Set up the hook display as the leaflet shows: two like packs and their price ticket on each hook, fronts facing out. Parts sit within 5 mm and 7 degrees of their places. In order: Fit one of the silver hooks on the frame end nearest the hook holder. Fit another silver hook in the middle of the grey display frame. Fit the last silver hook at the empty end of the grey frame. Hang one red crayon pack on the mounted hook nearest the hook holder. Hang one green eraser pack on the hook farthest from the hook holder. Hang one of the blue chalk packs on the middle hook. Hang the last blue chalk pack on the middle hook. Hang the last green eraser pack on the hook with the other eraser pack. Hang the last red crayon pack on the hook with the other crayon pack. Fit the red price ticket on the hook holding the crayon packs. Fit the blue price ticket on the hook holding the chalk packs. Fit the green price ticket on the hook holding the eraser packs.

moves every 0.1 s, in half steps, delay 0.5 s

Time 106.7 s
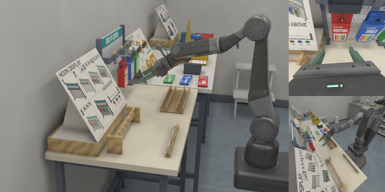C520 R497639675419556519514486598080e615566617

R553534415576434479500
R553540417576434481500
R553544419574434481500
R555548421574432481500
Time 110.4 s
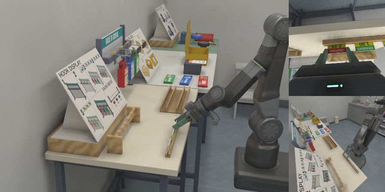C520 R531671608426565518477500403059e631564610

R468434534500500498500
R455434547
R447436555500502496500
R443438559
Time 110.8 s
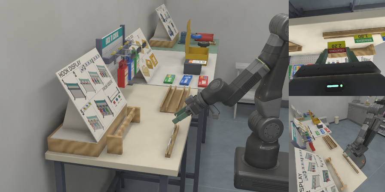C520 R530663608426565517477500403059e639565612

R443440559
R443438561502502498500
R445438563500502496500
R447440563
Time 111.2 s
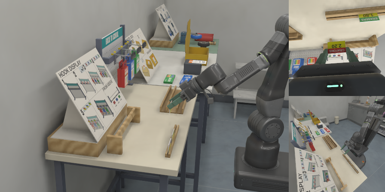C520 R523649615426565516478499402059e645565613

R449442565
R451442569
R455442571
R457444573
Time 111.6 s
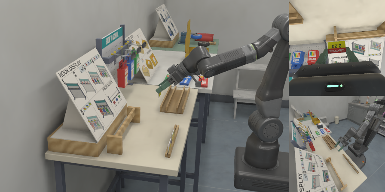C520 R511635628428567517477500403059e639565611

R461446577
R465450582
R469450584502500502500
R471452584502500504500
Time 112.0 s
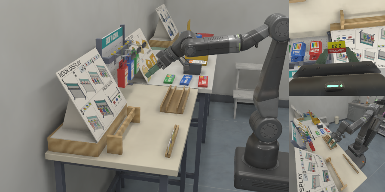C520 R500622642429568516477500403059e630564610

R477456584502502506500
R481462580
R487470562502500504500
R493480540
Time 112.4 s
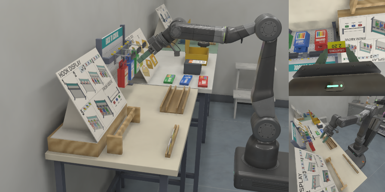C520 R492611659429568517477500403059e618565613

R500488518
hold
hold
hold
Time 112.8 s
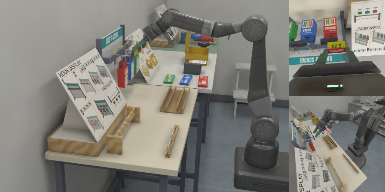C520 R487602675427566517477500403059e608567619

hold
hold
R504498496
hold
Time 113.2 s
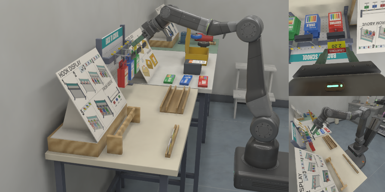C520 R485599683426565518477500403059e606568621

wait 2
R496506502500500502500
R490514504
R492520504
R496520500
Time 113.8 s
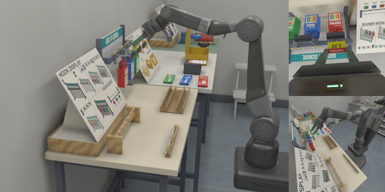C520 R485599682426565518477500403059e606568621

R496516500
R496514500
R498514500
R500514500
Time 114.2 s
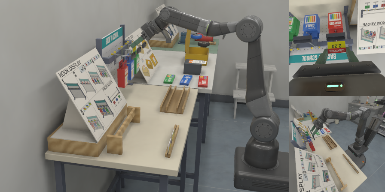C520 R484601683426564518477500403059e605568621

R500514500
R500514500
R500510500
hold
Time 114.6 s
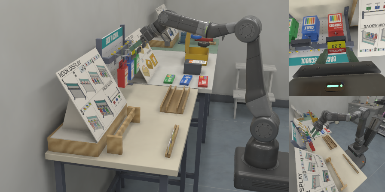C520 R483605683426564518477500403059e604569622

hold
hold
R500500498500500500513
hold
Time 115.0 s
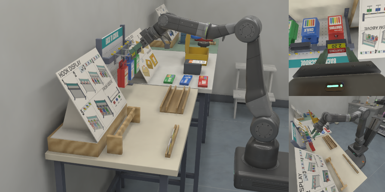C520 R483608683426564518477500403059e604569622

hold
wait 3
R514494496
R536486492
R556482481
